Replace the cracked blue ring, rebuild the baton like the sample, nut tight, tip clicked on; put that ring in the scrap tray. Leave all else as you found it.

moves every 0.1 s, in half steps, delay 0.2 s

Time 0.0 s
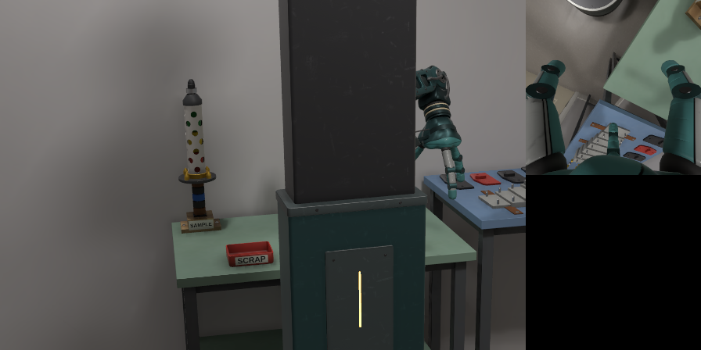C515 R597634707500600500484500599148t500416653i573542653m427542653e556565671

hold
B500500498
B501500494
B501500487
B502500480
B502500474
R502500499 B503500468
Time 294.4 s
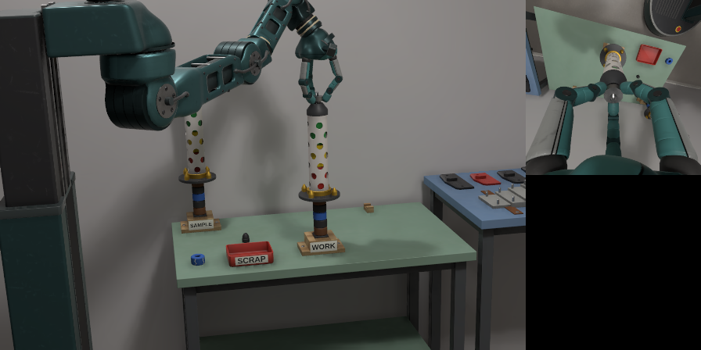C515 R528582729499600500403499526025t500480652i518510652m482510652e482548680

Rt500498500i501501500m499501500
Rt500498500i502501500m498501500
R500500500t500494500i505503500m496503500
Ri505503500m495503500
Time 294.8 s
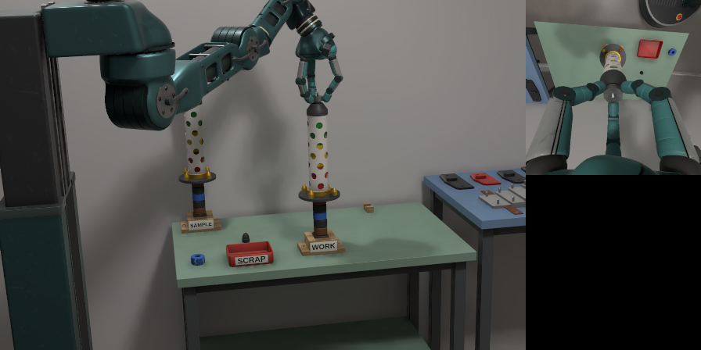C515 R527582729499600500405499531030t500477652i520511652m480512652e482546680

Rm497502500
hold
R500500500500496500500
R500500500500484500500m499500500
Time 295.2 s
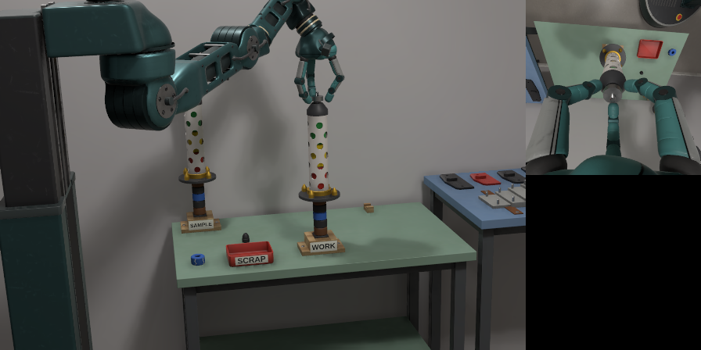C515 R527582729499600500405499531040t500472652i524514652m476514652e482546680

R500500500500460500500
R500502500500436500500
R500502500500418500500
R502500499500410500500t500502500i498499500m501499500
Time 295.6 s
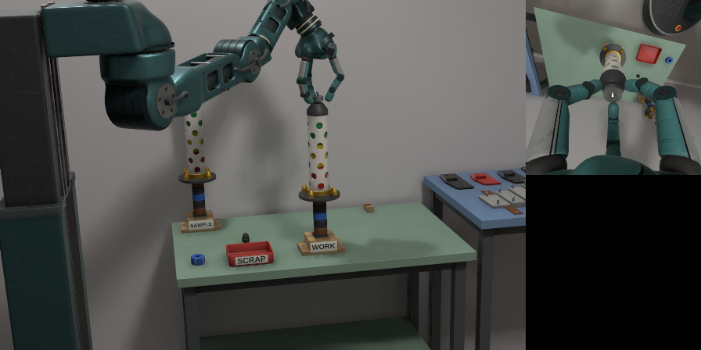C515 R527582729499600500400499505040t500472652i524514652m475514652e483558680

R501498497500410500500t500505500i496498500m504498500
R501498497502416499500
R500500500500440500500t500505500i496498500m504498500
R500500500500470500500i497498500m504498500
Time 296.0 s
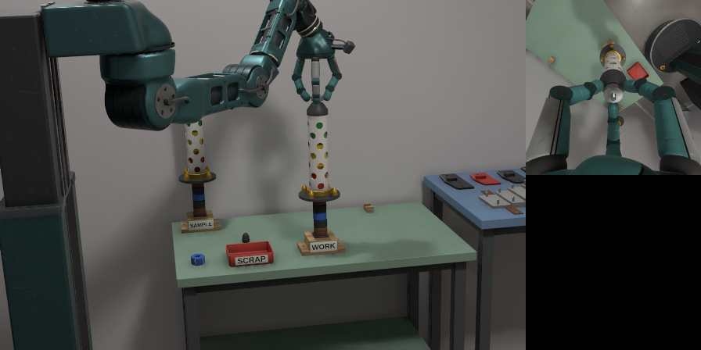C515 R527582729500600500416500445034t500476652i522512652m478513652e487568678

R500500500500494500500t500504499i495497498m505497498
R500500500501510502500t500510496i487493494m512493494
R500500500501538502500t500512495i485491493m514492493
R500498500500566500500i486492493
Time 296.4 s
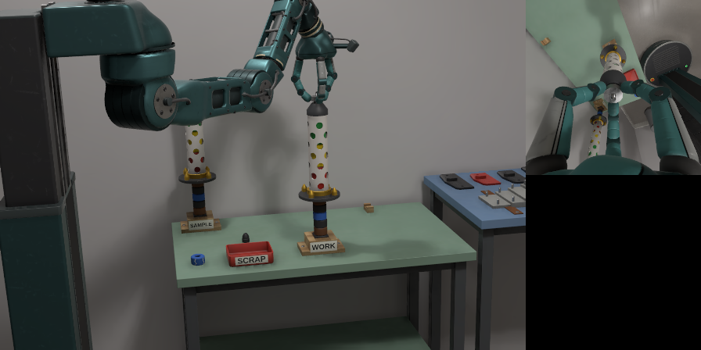C515 R527582729500600500423500437025t500479652i518510652m482510651e488569677

R498498501500586500500m512493494
R498498501500592500500i488493494m511493495
R499498498499582498500
R499498498499570498500t500509496i489493495m510494495
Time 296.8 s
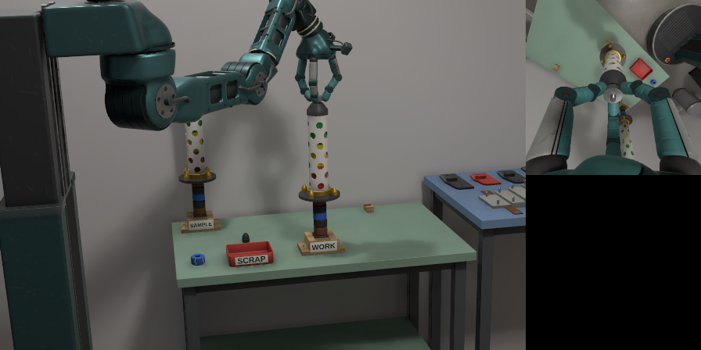C515 R527583730499600500401499487024t500480652i517510651m483510651e484562680

R500498500500558500500t500506498i493496497m506496497
R500498500500540500500t500501499i498499499m502499499
R499498498500518500500t500499500i501500500m499500500
R499498498500502500500t500499500m499501500
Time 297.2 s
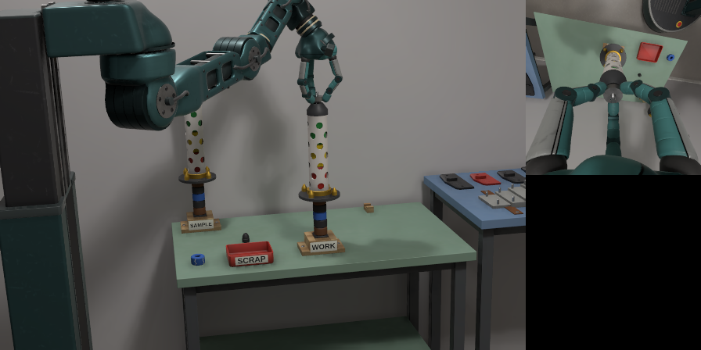C515 R527582729500600500405500530026t500479652i518510652m482510651e482548680

R500500500500484500500t500499500i501501500m498501500
R500500500500456500500t500498500i502501500m498501500
R500502500500432500500t500494500i505503500m496503500
R502502499500418500500m496503501
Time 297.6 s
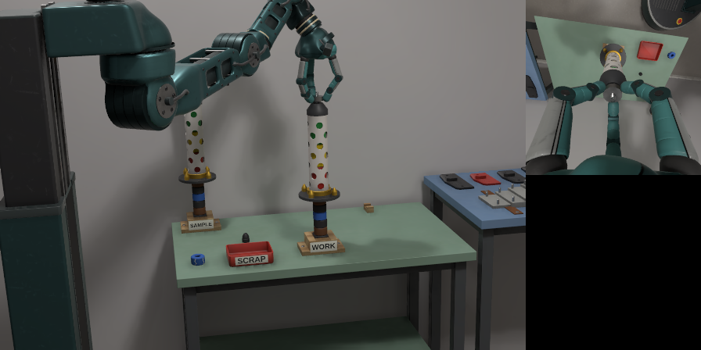C515 R527582729500600500401500517029t500477652i520511652m480511652e482554680

R502500499500410500500t500503500i498499500m501499501
R499500498500410500500t500505500
R501500497500418500500t500505500m504498500
R502500499500444500500t500502499i498499499m503498499
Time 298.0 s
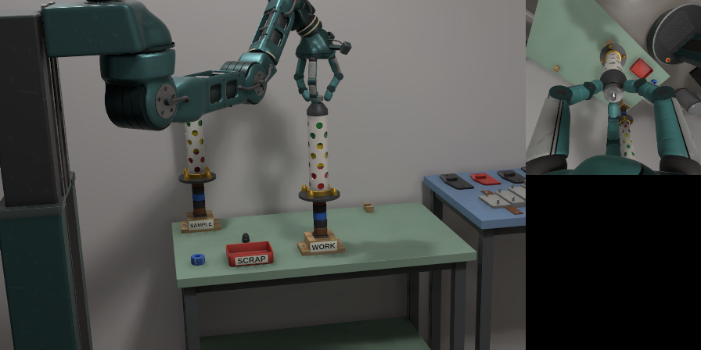C515 R527582729500600500410500456031t500476652i521512652m479512653e486567678

R500500500500472500500t500508497i491495496m510494495
R498500501501494502500t500514494i484490492m517490491
R498498501501512502500t500511495i486492493m514492493
R500498500500542500500t500510496
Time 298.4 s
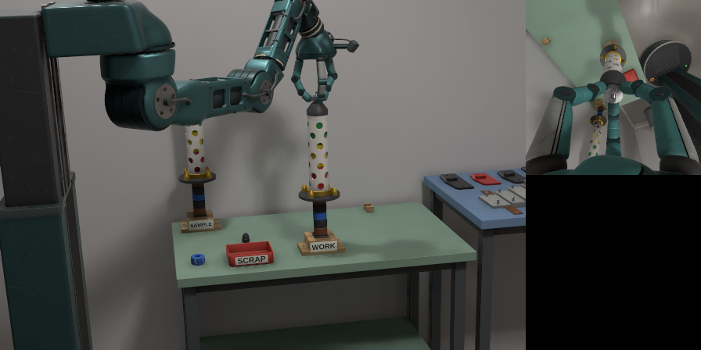C515 R528583729500600500424500435024t500480651i517510651m483510651e488569677

R499498498500570500500
R497498499500586500500t500511495i486492493m515491492
R498498501500590500500
R500498500499582498500
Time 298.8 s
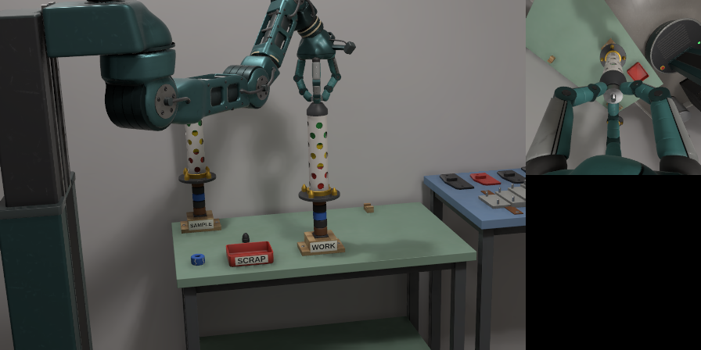C515 R527583729499600500404499472024t500480651i517510651m483510651e485565679

R500498500499572498500t500510496i487493494m514492493
R500498500500556500500t500506498i492496497m508495497
R499498498500536500500t500501500i499499500m502499500
R499498498500516500500t500499500i501500500m499500500
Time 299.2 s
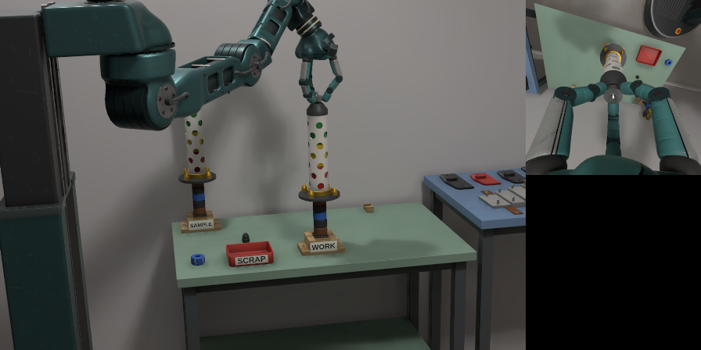C515 R528583729499600500403500524024t500480652i517510651m482510652e482551680

R500500500500500500500t500499499i501501499m499501499
R500500500500482500500t500498499i501501499m499501499
R500500500500454500500t500498500i502501500m498501500
R500500500500430500500t500495500i504502500m496502500
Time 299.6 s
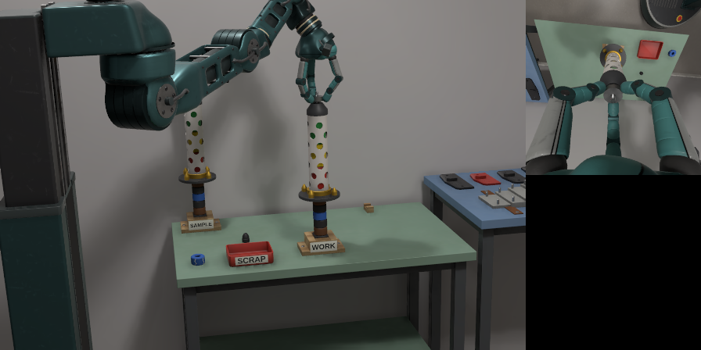C515 R527582729500600500402500522029t500477651i519511651m481511651e482550680

R500502500500416500500t500495501i505503501m496503501
R500500500500410500500t500502501i499499501m502499501
R499500498500410500500t500503501i498499501m503498501
R501500497500420500500t500505500m504498500
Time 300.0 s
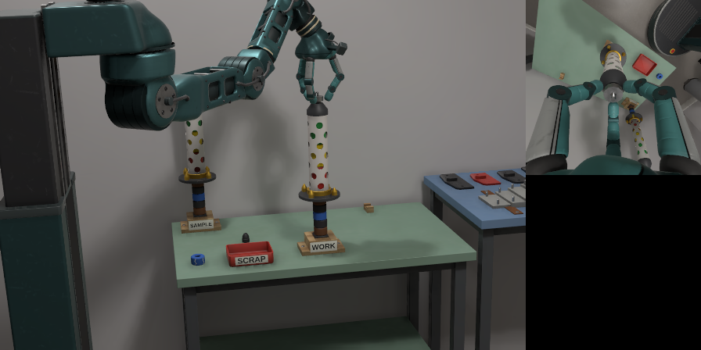C515 R527582730500600500405500470036t500473652i523513652m477513652e484565679

R502500499500446500500t500502499m502499499
R502500499500476500500t500506498i493496497m507496497
R500500500501498502500t500512495i485491493m515492493
R497500499501514502500t500514494i482490491m518490491
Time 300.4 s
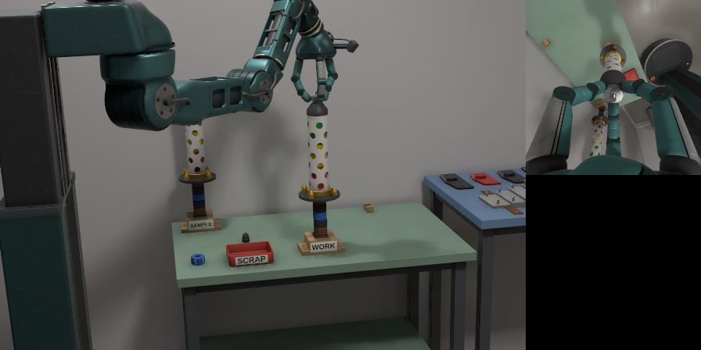C515 R528582729500600500424500434027t500478652i519511652m482511652e488569677

R499498498500544500500t500510495i487493493m513492493
R500498500500572500500t500510496i487493494
R500498500500588500500
R498498501499590498500
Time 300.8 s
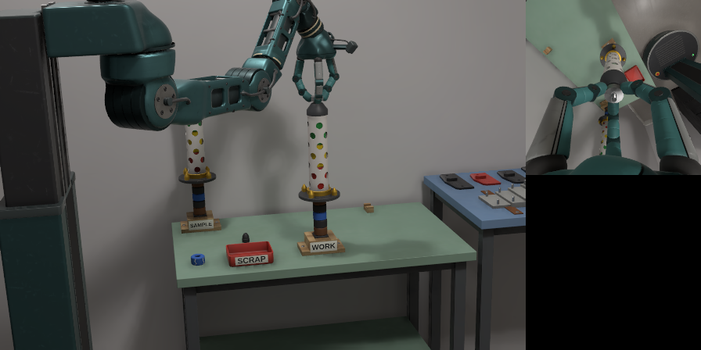C515 R528583729499600500409499458023t500480651i518510651m483510651e486567678

R499498498499580498500
R499498498500570500500
R500498500500556500500t500505498i493496497m507496497
R499498498500534500500t500501500i499500500m501500500
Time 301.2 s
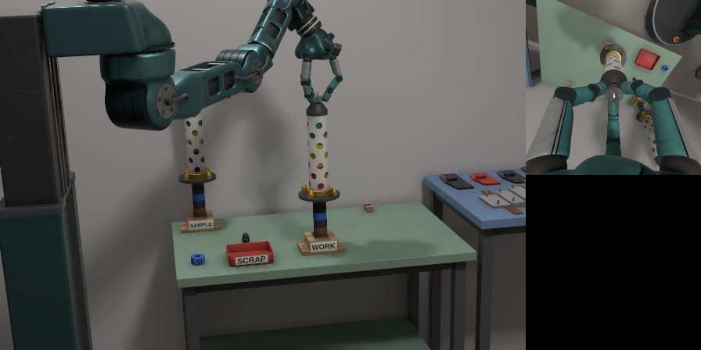C515 R527583729499600500401499515023t500480651i518510651m483510651e482555680

R499498498500514500500t500499500i501500500m499500500
R500500500500498500500t500499500i501501500m499501500
R500500500500478500500t500498499i502501499m499501499
R500500500500452500500t500498499m498501499
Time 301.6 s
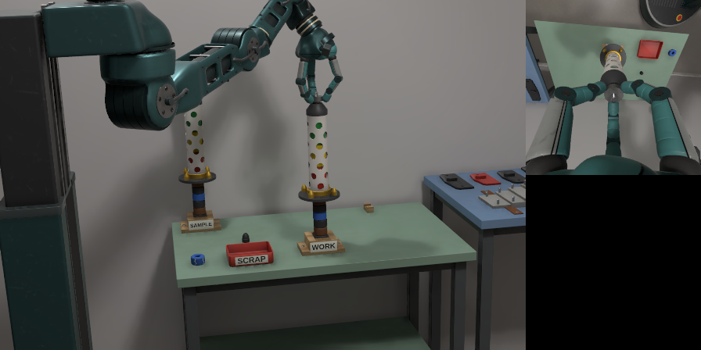C515 R527582729500600500404500530028t500478652i519511652m482511652e482547680

R500500500500430500500t500495500i504502500m495503500
R500500500500416500500t500495501i504502501m495503501
R501500497500410500500t500502501i499499501m502499501
R501500497500410500500m503498501
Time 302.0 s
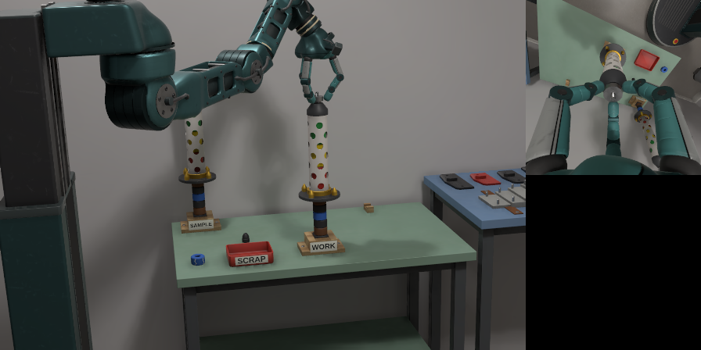C515 R527582730500600500403500477037t500473652i523513652m477513652e484562680

R502500499500420500500t500505500i497498500m504498500
R500500500500448500500t500501500
R500500500500478500500t500506498i492496497m508495497
R500500500501498502500t500501500i498499500m501499500
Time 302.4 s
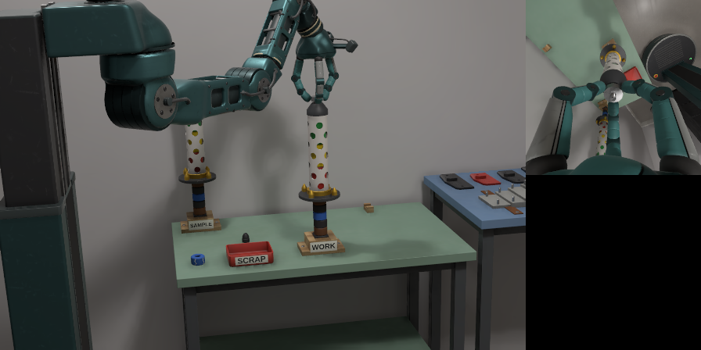C515 R528582729500600499423500436029t500478652i520512652m481511652e487569677

R500500500501518502500t500504498i495497498m506497497
R499500498500548500500t500510496i489493495m512493494
R499500498500574500500t500514494i483490491m518490490
R500500500500588500500i483490490
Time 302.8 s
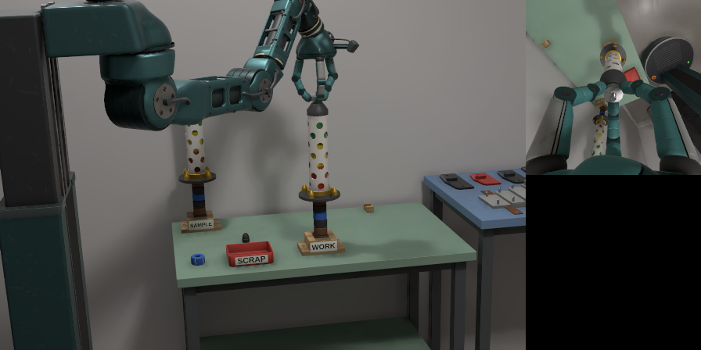C515 R527582729499600500412499453024t500480652i518510651m483510652e487568678

R500498500500590500500i484491491
R500498500499580498500i485491492m516491492
R500498500499570498500t500512495m515491492
R500498500500552500500t500506497i492496496m508495496
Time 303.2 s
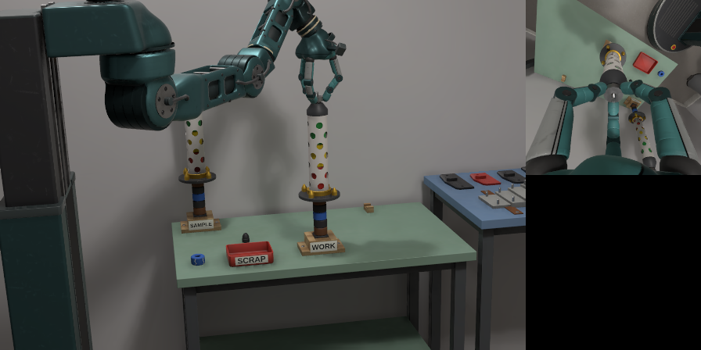C515 R528583729499600500400499505023t500480652i517510651m483510651e483558680

R499498498500532500500t500500499i499500500m501500500
R499498498500514500500t500499500i501500500m499500500
Rt500499500i501501500m499501500
R499500498500502500500t500498500i502501500m498501500
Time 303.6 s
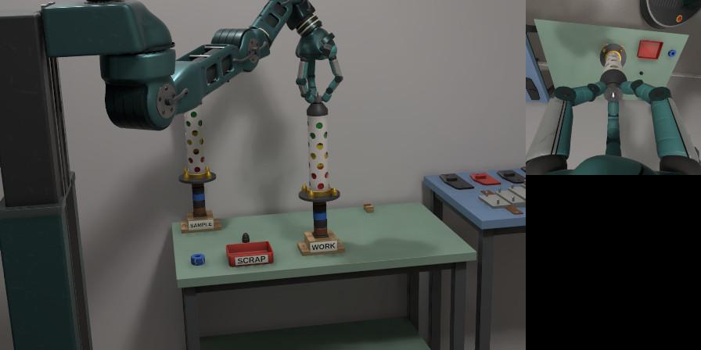C515 R527582729500600500405500531026t500478652i519511652m482510652e482546680

Rt500498500i502501500
Rt500495500i504502500m495503500
Ri504502500m495503500
Rt500496500
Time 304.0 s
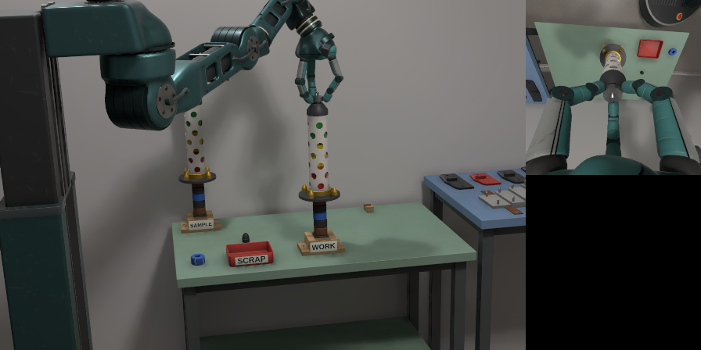C515 R527582729500600500405500532035t500474652i522513652m478513652e482546680

R500500500500498500500
R500500500500494500500i501501500
R500500500500488500500
R501500502500466500500t500500501i501501501
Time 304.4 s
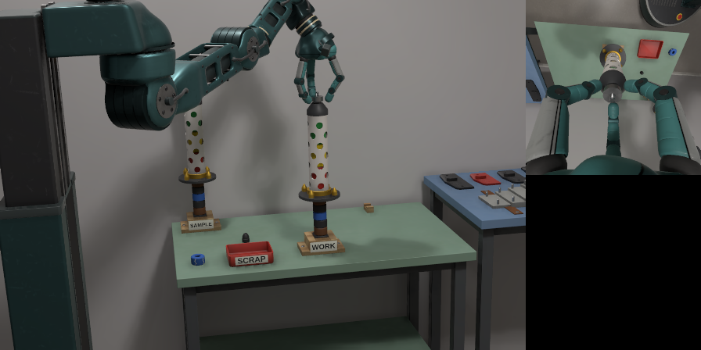C515 R527582729500600500405500530040t500471652i524514652m475514652e482548680

R500500500500440500500
R502500499500420500500
R502500499500412500500t500502500i499499500
R501500497500410500500t500506500i495497500m504498500
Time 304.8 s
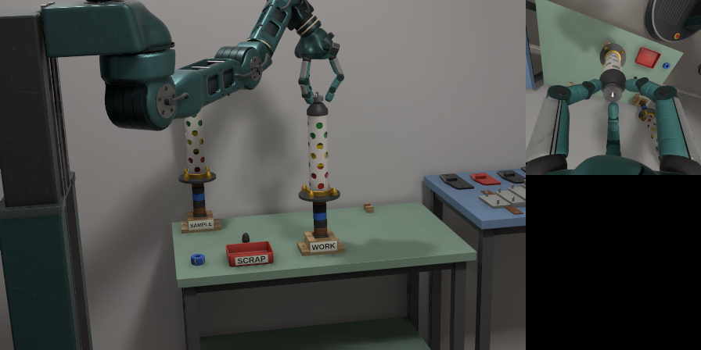C515 R527582730500600500400500493041t500471653i525515653m475514652e483561680

R499500498500412500500
R502500499500434500500t500505500i495497500m504498500
R500500500500464500500m504498500
R500498500501490502500t500504499i495497498m504498499
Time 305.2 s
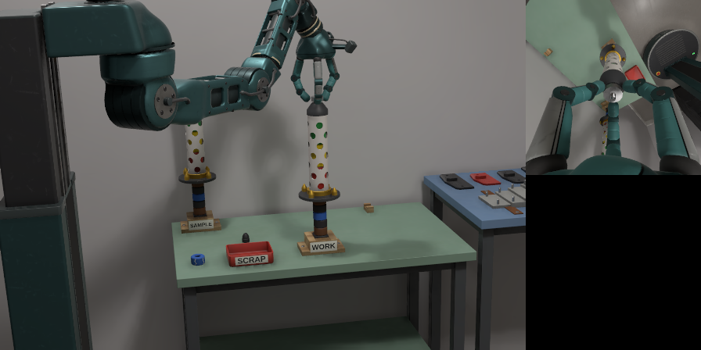C515 R528582729500600499423500436030t500478653i520512653m479512652e487569677

R500498500501506502500t500510496i488493494m511493495
R500500500500532500500t500511495i487492493m512493494
R497498499500562500500t500508497i491495496m508496497
R497498499500584500500t500507497m507496497
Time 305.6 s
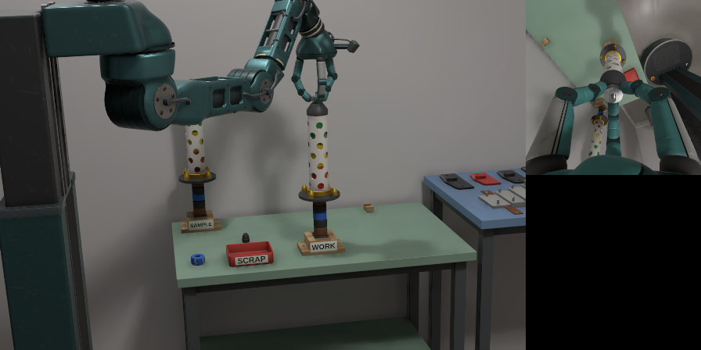C515 R528583729500600500419499441024t500480652i518510652m482510651e487568677

R500498500500592500500
R500498500499584498500t500506497i493496497m506497497
R500498500499572498500t500506498m505497498
R498498501500562500500t500504498i496498498m503498498
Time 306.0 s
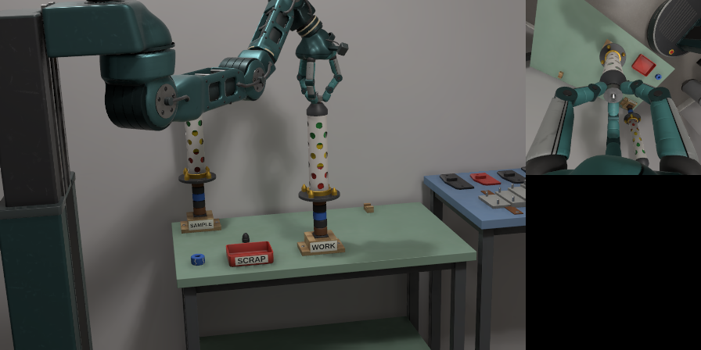C515 R528583729499600500400499498025t500480652i518510652m482510652e483560680

R499498498500544500500t500501500i499499500m501499500
R499498498500522500500t500499500i501500500m499500500
R500498500500504500500t500499500
R500500500500490500500t500499500i502501500m498501500
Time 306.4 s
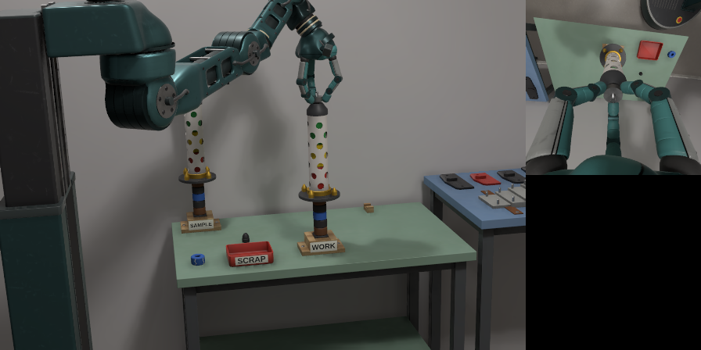C515 R527582729499600500405499530027t500478653i519511652m481511652e482547680

R500500500500462500500t500498500i502501500m498501500
R500502500500436500500t500494499i505503500m495503500
R500502500500418500500
R502500499500412500500t500503500i499499500m501500501
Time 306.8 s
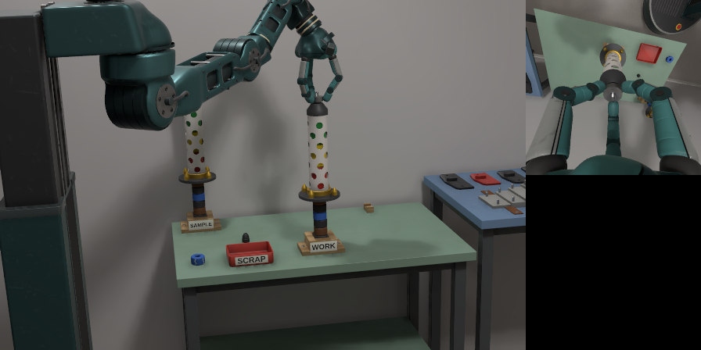C515 R527582730499600500400499506033t500475653i521512652m479512652e483557680

R501500497500410500500t500504501
R501500497500414500500t500504500i496498500m504498500
R501500497500438500500
R500500500500468500500t500507497i492495497m509495496
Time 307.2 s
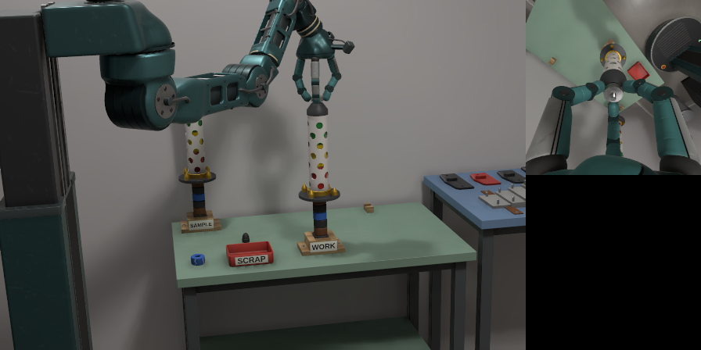C515 R527582729500600499416500446031t500477653i520512652m479512653e486568678

Rt500513494i485491492m515491492
R498500501500506500500t500517492i480488488m520488488
R500498500501536502500i481489489m519489489
R500498500501566502500i482490490
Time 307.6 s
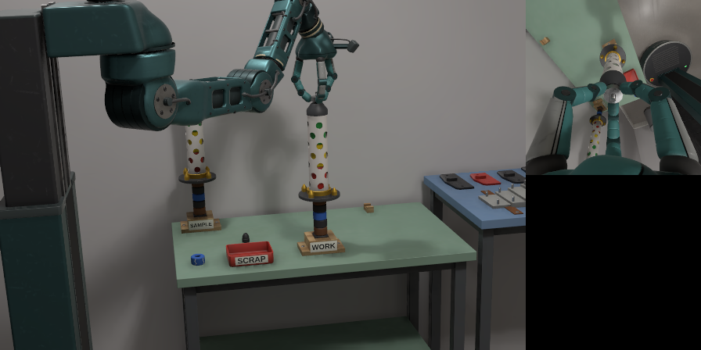C515 R528583729500600499423500436023t500480651i517510651m483510651e488569677

R498498501500584500500t500514494
R497498499499590498500
R497496499499584498500
R500498500499574498500
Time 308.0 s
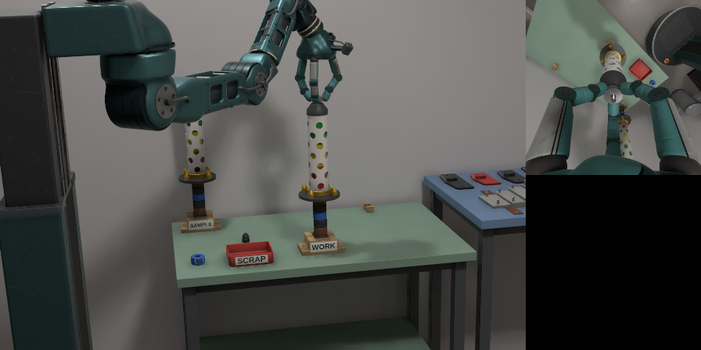C515 R527583729499600500401499485023t500480651i517510651m483510651e484563680

R500498500500560500500t500510495i487493493m514492493
R499498498500540500500t500503499i496498499m504498499
R499498498500520500500t500499500i501500500m499500500
R500498500500504500500t500499500i501501500
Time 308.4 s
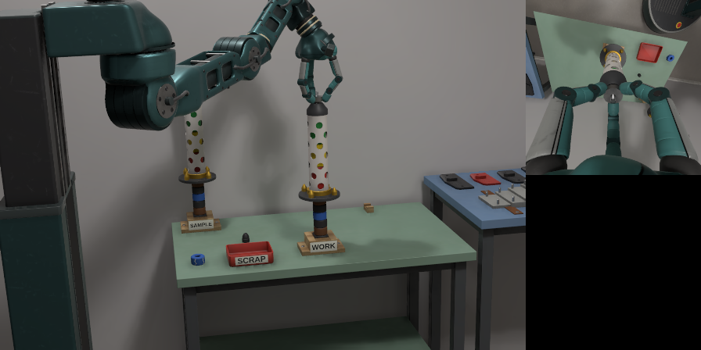C515 R527583729499600500404499528024t500480651i517510651m482510651e482549680

R500498500500488500500t500498499i501501499m499501499
R500500500500460500500i502501499m498501499
R500502500500434500500t500496500i504502500m496502500
R500502500500416500500t500494501i505503501m496502501
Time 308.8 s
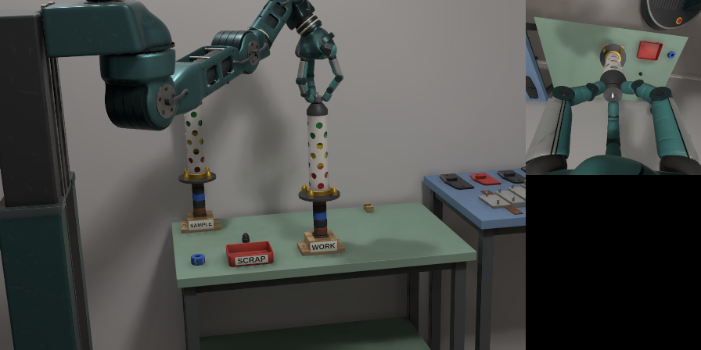C515 R527582729500600500402500519029t500477651i519511651m480511651e482553680

R502500499500410500500t500498502i501501502m499501502
R501500497500410500500t500503501i498499501m502499501
R501500497500416500500
R499500498500440500500t500501500i499500500m501500500
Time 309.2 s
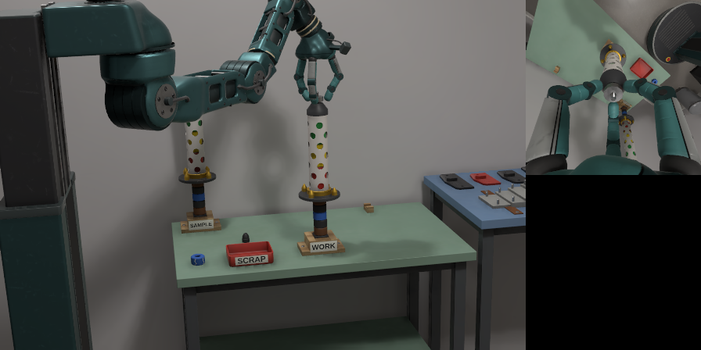C515 R527582729500600500409500458035t500474653i522513652m478513652e485567678

R500498500500470500500t500505498i494496498m506496498
R500498500501494502500t500502500i499499500m501499500
R500500500501510502500t500504499i496498499m504498499
R500500500500538500500t500509496i489494495m510494495
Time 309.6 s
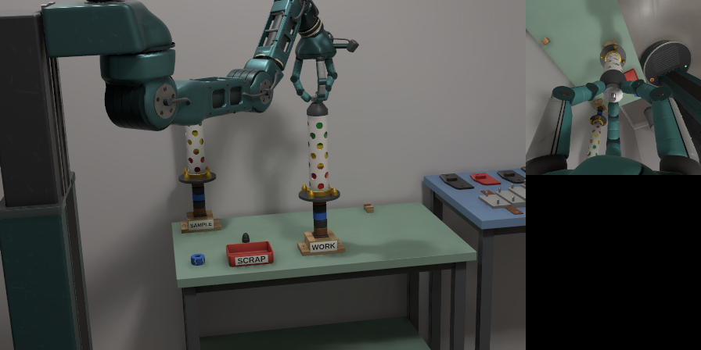C515 R527582729500600500425500434027t500478652i519511652m482511652e488569677

R500500500500568500500t500515493i481489490m518490490
R498500501500586500500t500515492i481489488m519489489
R497498499500590500500t500514493i481489489m518490490
R499498498499582498500
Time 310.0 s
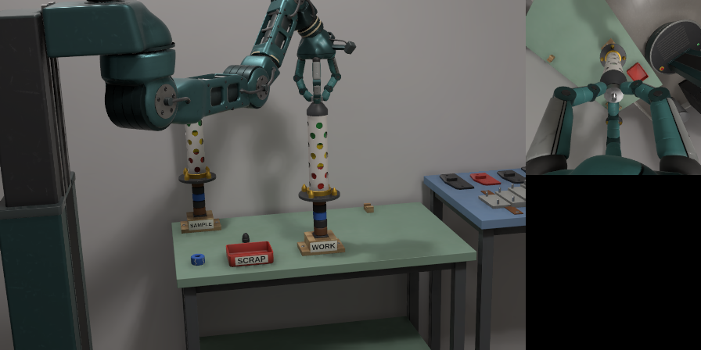C515 R528583729499600500404499471023t500480651i517510651m483510651e485565679

R500498500499572498500
R500498500500560500500t500509496i487493493m512493494
R499498498500538500500t500502499i497498499m503498499
R499498498500518500500t500499500i501500500m499500500
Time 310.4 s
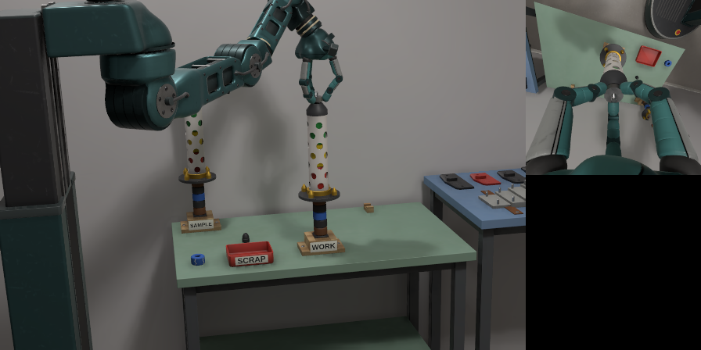C515 R527583729499600500403499523023t500480651i517510651m483510651e482551680

R500498500500502500500t500499500i501501500m499501500
R500498500500484500500t500499500i501501500m499501500
R500500500500456500500t500498500i502501500m498501500
R500502500500432500500t500496500i503502500m497502500
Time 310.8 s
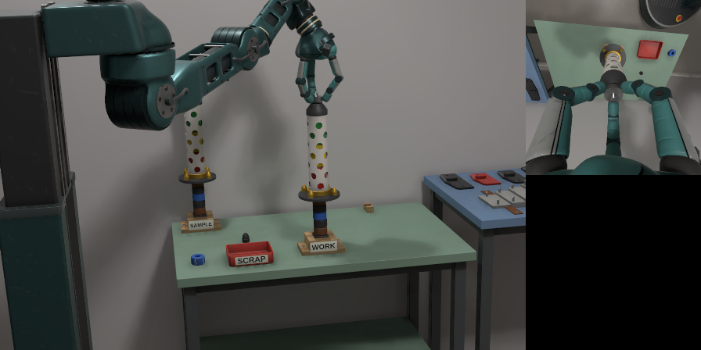C515 R527582729499600500404499526028t500478651i519511652m481511652e482549680

R500502500500418500500
R501500497500410500500t500501501i499499501m501499501
R501500497500410500500i497498501
R502500499502418499500t500503501m503498501
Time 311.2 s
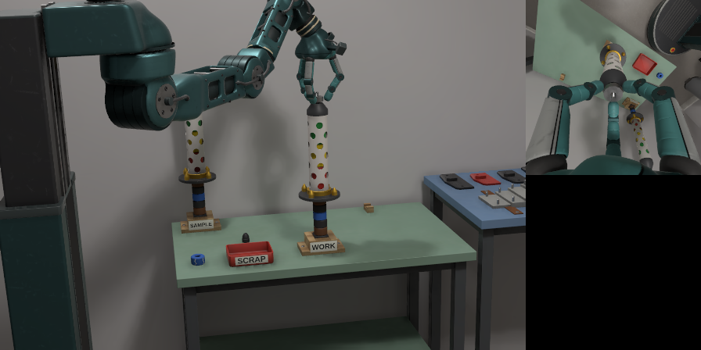C515 R527582729500600499404499471034t500474652i522513652m479512652e484565679

R500500500500444500500t500502499i497498499m503498499
R500500500500472500500t500508497i490494495m510494495
R500498500501494502500t500513494i483490491m516491491
R500498500501512502500t500516493i480488489m520489489
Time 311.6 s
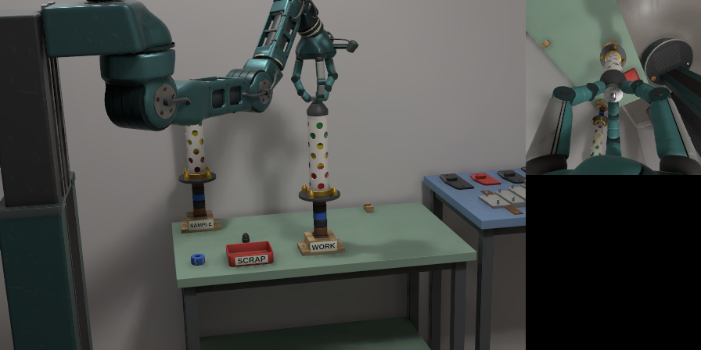C515 R527582729500600499424500434026t500478652i518510652m482510652e488569677

R499498498500542500500i480488488m520489489
R499498498500570500500t500515493
R500498500500586500500
R500498500500590500500t500514494i481489489m518490490
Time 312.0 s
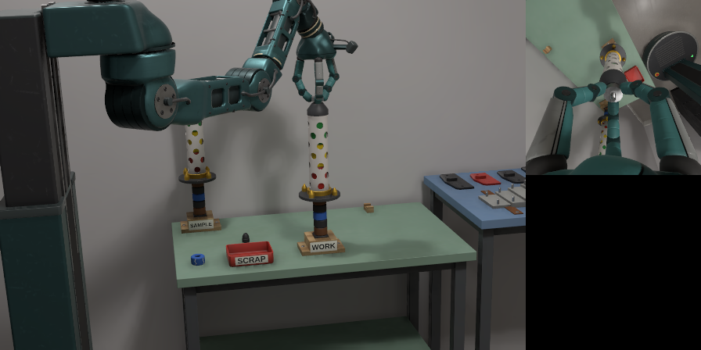C515 R527583729499600500410499457023t500480651i517510652m484509651e486567678

R500498500499582498500
R499498498499572498500i482490490m517490491
R499498498500558500500t500508497i489494495m510494495
R499498498500536500500t500501499i498499499m502499499
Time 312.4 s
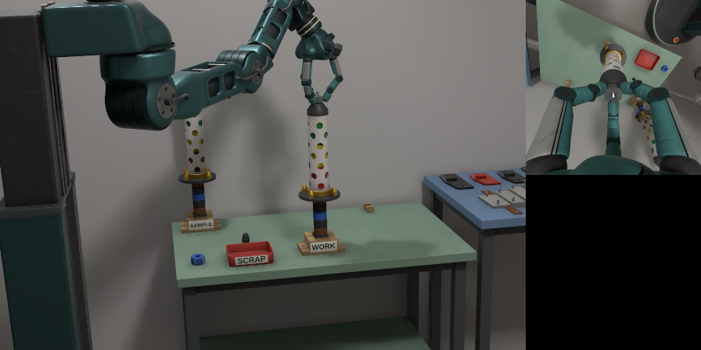C515 R527583729500600500401500514023t500480651i517510652m484510651e482555680

R499498498500518500500t500499500i501500500m499500500
Rt500499500i501501500m499501500
Rt500498500i501501500m499501500
Rt500498500i502501500m498501500
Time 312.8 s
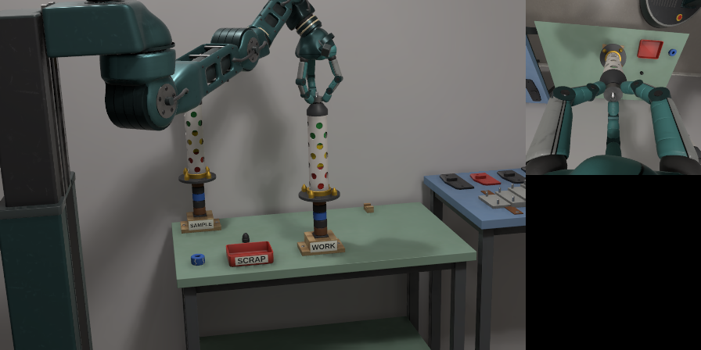C515 R527582729500600500405500532027t500478652i519511652m482511652e482546680

Rt500495500i505503500m495503500
Rm494503500
Ri504502500
R500500500500498500500
